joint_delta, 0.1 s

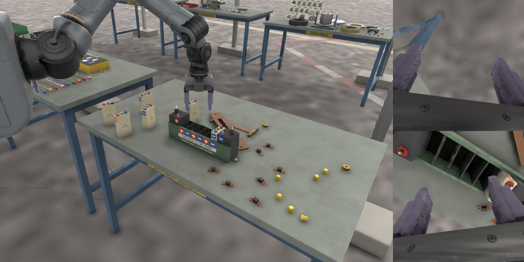R joints 133 37 89 110 53 22 -42, 77 -681 180, 1 0 -100, -38 -93 0, 76. L joints 45 -20 -23 66 6 -115 24, 578 -52 147, 0 0 -100, 0 100 0, 94. Torso joints 393. Base. Camera -808 -280 660, 78 -35 -52, -40 -91 1

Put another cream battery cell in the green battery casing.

R520452552543440495711500 L499500500500500501500500 B500500500
